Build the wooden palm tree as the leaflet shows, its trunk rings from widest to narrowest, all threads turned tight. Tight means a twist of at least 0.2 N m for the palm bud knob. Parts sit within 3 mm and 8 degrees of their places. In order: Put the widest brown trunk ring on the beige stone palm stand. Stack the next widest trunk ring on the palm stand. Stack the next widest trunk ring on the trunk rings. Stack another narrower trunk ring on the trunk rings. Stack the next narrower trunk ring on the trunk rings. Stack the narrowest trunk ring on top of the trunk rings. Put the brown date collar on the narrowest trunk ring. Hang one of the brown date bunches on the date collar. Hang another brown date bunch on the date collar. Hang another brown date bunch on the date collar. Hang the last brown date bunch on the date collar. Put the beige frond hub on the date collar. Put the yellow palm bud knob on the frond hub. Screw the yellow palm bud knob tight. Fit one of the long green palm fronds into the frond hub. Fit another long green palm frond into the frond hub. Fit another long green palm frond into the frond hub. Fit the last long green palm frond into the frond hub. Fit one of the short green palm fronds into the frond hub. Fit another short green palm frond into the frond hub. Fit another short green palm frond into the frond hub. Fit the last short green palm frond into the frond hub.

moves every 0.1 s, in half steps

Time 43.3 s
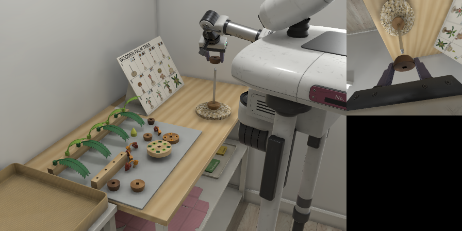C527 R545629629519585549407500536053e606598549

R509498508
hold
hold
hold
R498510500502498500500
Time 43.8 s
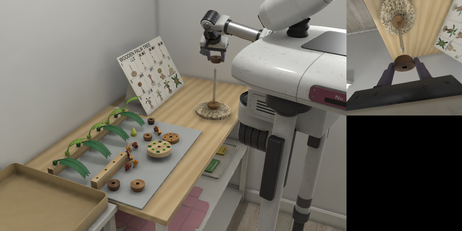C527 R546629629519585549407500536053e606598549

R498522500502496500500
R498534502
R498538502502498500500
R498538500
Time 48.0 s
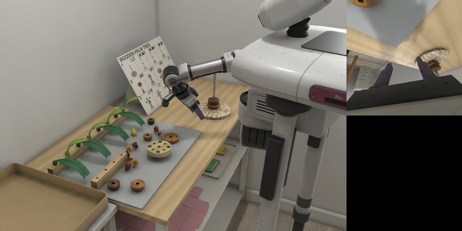C527 R523674581549584521462499592065e583605562

R443508389498566502500e418482510
R443506387498566502500e427496510
R443506387498566502500
R441508388498566502500
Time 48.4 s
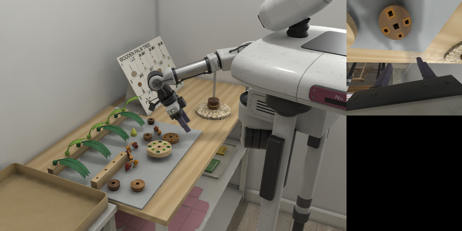C527 R511675558553585497507499600065e568603564

R439508388498566502500
R439508388498566502500
R439508388498566502500e462522507
R437508387498566502500e466522506
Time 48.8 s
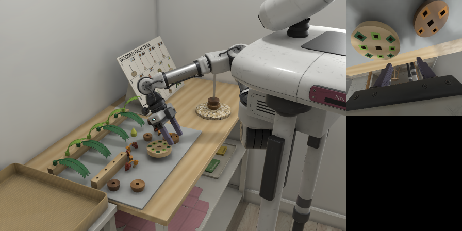C527 R499676535546585473551500586065e559605565

R437506387498566502500e469514502
R434506389500566502500
R434506391500566502500
R434506391498566502500
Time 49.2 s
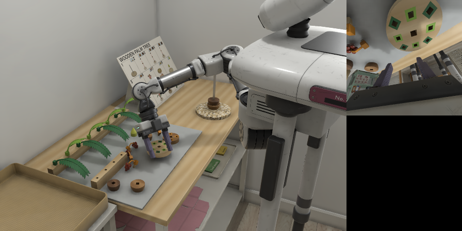C527 R485677513529585456584499554065e552606565

R434506393498566502500
R433508395500566502500e469488492
R436506400500562502500e470504498
R441504409497556504500e468502496
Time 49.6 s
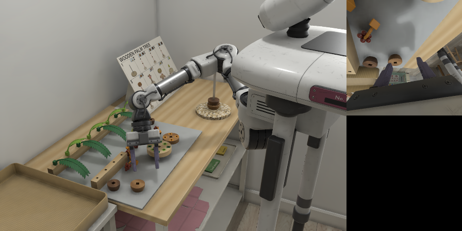C527 R473679492508585448599499513065e545605564

R454504434497542504500e473492493
R469504459500528502500e480484490
R485500481500514502500
R495500493
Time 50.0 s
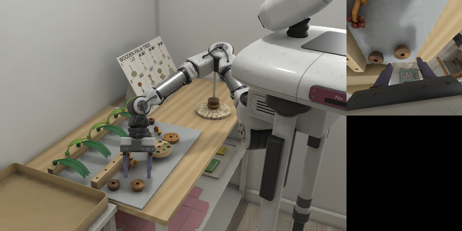C527 R467679484498585447600500495065e541603562

hold
hold
R498508500
R498518500
R498534500
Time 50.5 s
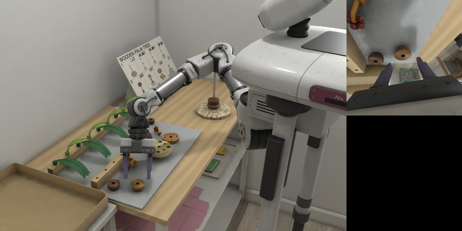C527 R467681484497585447600500495065e540604562

R498544500
R498538500
R500526500
hold
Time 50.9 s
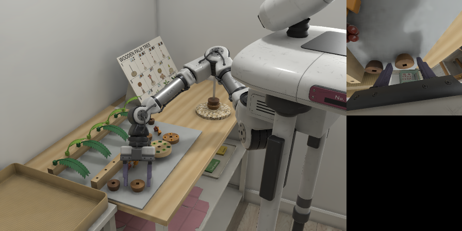C527 R467688484497585447600500495065e538607563

R500504500
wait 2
R500500500500500500460
R500500500500500500460
R500500500500500500460
hold
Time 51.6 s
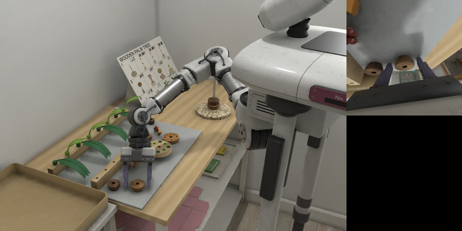C527 R467689484497585447600500495065e538607563

R500500500500500500460
R500500500500500500460
R500498500500500500490
R500488500500500500490
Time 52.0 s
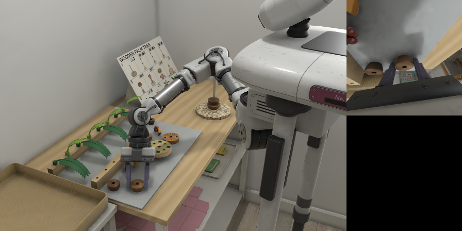C527 R467689484497585447600500495047e538607562

R502472502500500500490
R504446513500494500500
R507430528500486500500
R515438560500470498500
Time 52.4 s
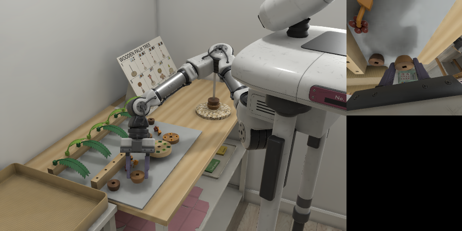C527 R467679487499585447600501500047e541604562

R521456590500454498500
R526466607500446500500
R529468610500444500500
R534468607500444498500
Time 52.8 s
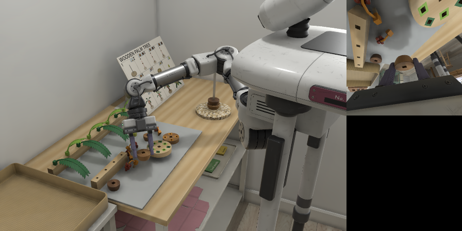C527 R472671507517585450594501534047e546607565

R540470608502444498500
R544468607502444498500e511508504
R548468607502442498500e514502503
R550468606500442498500e514496501
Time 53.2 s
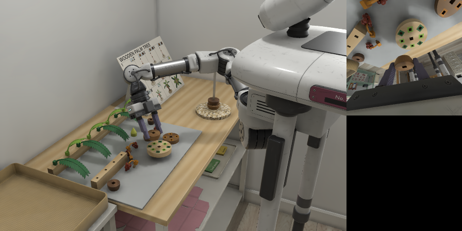C527 R481664528535585461573501568047e549608565

R550468606500444498500e517476495
R553468604502444498500e522462490
R553468604502444498500e526466491
R555466605502442500500e531464490
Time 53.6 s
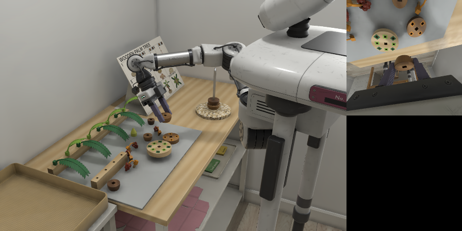C527 R492657549548585478542500591047e554603564

R554466607500442500500e530452484
R555466605502444498500e535446478
R555466603502444498500e541456480
R555466603502444498500e548470485
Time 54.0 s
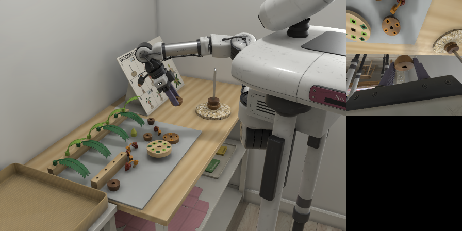C527 R503650570553585498503501600047e561593560

R557466601502444498500e555480489
R558466599502444500500
R558466597500444500500
R560466596500444498500
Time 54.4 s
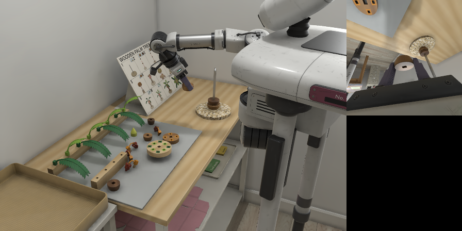C527 R514644589550585516469500595047e574590558

R561466594500444498500e573502484
R564466590502442498500e578514485
R566468589500444498500e580524485
R566466587500444498500e580536487
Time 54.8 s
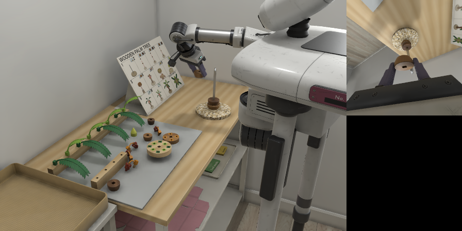C527 R529636610538585537430500572047e589592555

R567468585500444500500e578544489
R564470576502448500500e571534483
R560474567502454498500e557522479
R544480547500466498500
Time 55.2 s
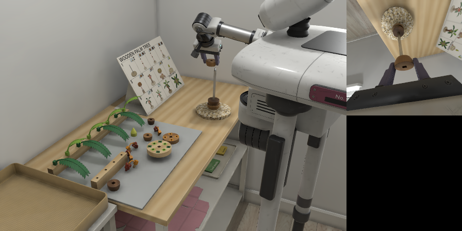C527 R542630626522585548409500542047e603599551

R529488530500478500500
R512494513500488500500
hold
R498500500
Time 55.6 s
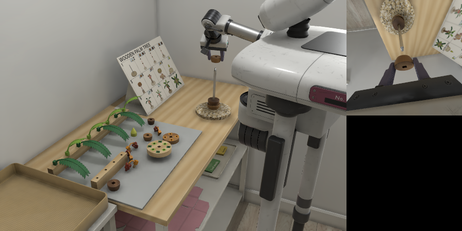C527 R546628630517585550405500532047e607601550

hold
R500502500
R500510500
R500522500
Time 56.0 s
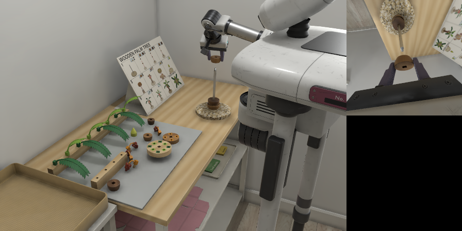C527 R546628630517585550405500532047e607601550

R500534500500500498500
R500540500
R498538500
R500534500
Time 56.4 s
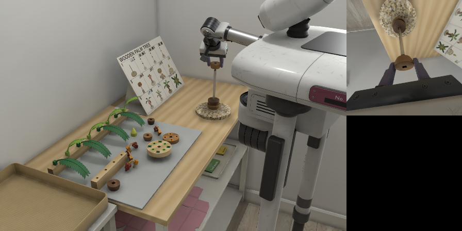C527 R545636630518585550405501532047e608604550

R500528500
R500522500
R500512500
hold
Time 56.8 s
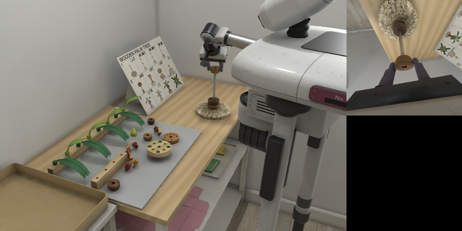C527 R546641630518584551405501532047e609606551

hold
hold
R500512498
R500530498500500500500
R498558500
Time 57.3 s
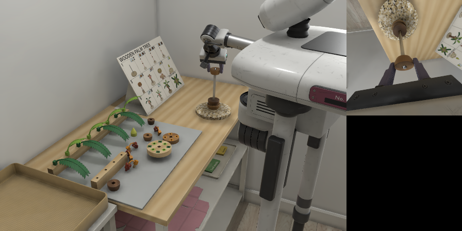C527 R546643630518584551405501532047e609607551

R496580499
R496594499
R498598500e506550509
R496592501e504548509
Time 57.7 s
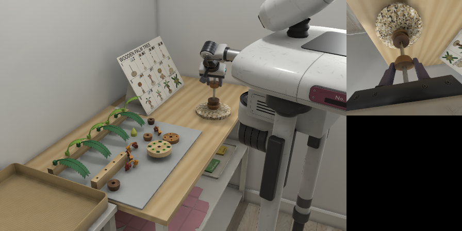C527 R545661630518584551405501532047e611615552

R496582501e500542508
R496560501e499530506
R496540501500500500515e502520502
R496516501e500508502
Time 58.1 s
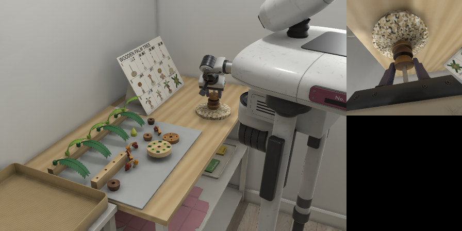C527 R545674630519584550405501532047e611621553

R496506501e502508500
Re502502498
hold
hold
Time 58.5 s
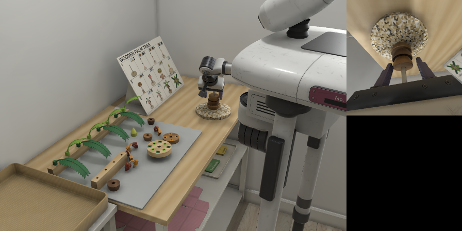C527 R545675630518584550405501532062e611622553

hold
hold
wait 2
R498490491
R492478480
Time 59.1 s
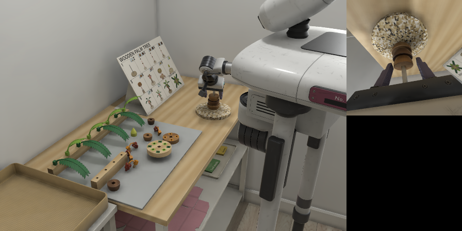C527 R545674629518584550405501532062e611622553

R481462462500496500500
R466454444500492500497
R444466432500484500500
R423488427500476500500e486494509
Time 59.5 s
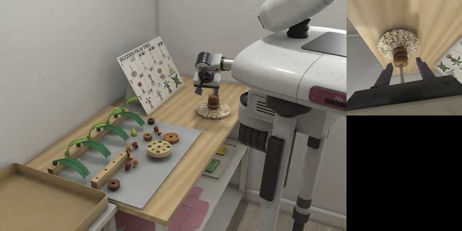C527 R538666619515584552404501526062e611616552

R411502427500470500500e478504516
R406508428500468502500e472504519
R407508426500466502500e465502520
R409508425498466500500e465504522
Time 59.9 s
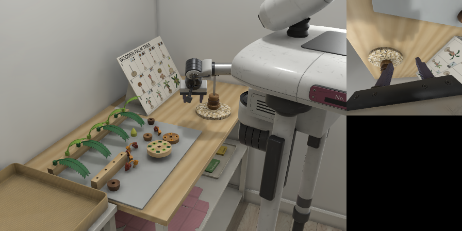C527 R517668602501584554400501501059e606617556

R411510423498466500500
R411510423500466500500
R412510421500464500500
R412508419500462500500
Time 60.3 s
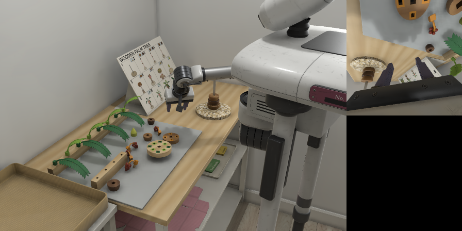C527 R498670586488584552403501476059e596617561

R417510416500462502500e451510521
R417510414500462502500e443514521
R420510413498462500500
R424510409498460500500
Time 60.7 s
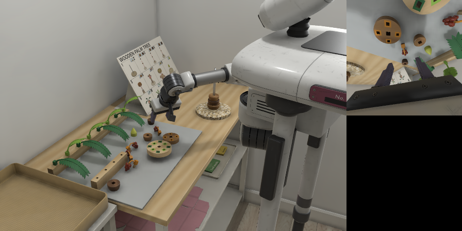C527 R481671568475585547413501451059e584618565

R431510405500460500500
R436510402500460500500
R442510401500462500500e437508510
R447510398498460500500e437514508
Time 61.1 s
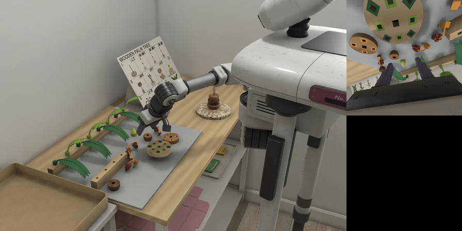C527 R470673551464584539428501431059e571619568

R454510395498460502500
R456508393500460502500
R460510394500462500500
R460510394500460500500
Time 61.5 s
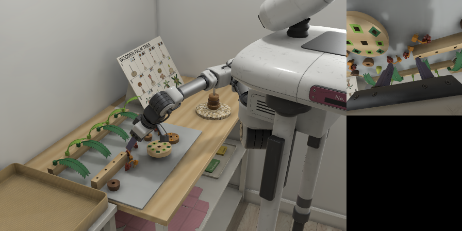C527 R460675526453585526453501412059e558620568

R462510393498460500500e427514496
R462508393498460500500
R462510393500462500500
R464510395500462500500
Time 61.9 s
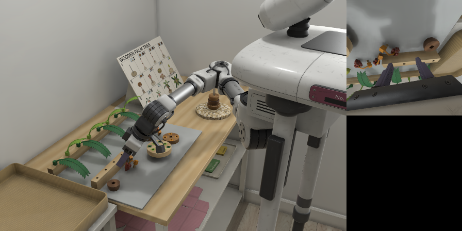C527 R451677504448585512479501402059e542621567

R469510400500462500500
R473508409498466500500
R479506433498476500500e449512482
R486502458500484500500
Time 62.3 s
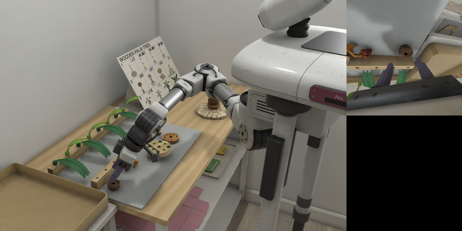C527 R446679488447585500500500400059e528623563

R493500482
R499500494
hold
hold
R500508502
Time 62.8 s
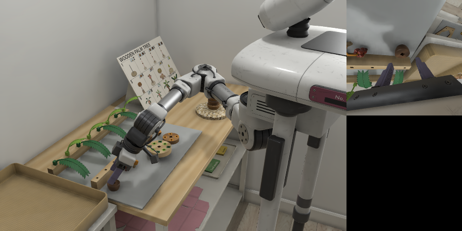C527 R446679486447585499502501400059e526623562

R500520502
R500536500
R502544500
R502540500
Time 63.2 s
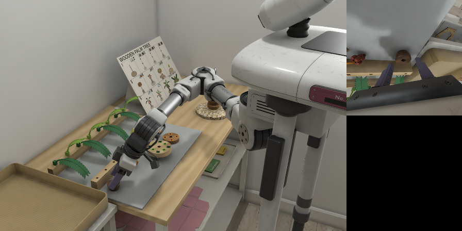C527 R446685486447585499502501400059e525626562

R500528500
R500514500
hold
hold
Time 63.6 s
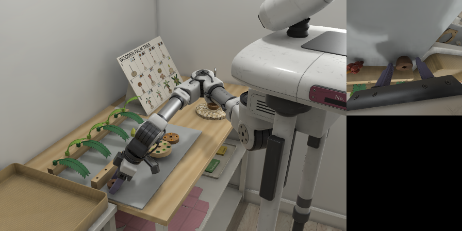C527 R446689486447585499502500400059e525628562

hold
R500500500498500500460
R500500500498500500460
R500500500500500500460
hold
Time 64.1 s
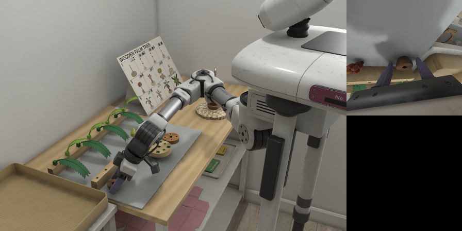C527 R446689486447585499502500400052e525628562

hold
R500500500500500500460
R500500500500500500490
R500500500500500500490
R500492500500500500490
R500478500
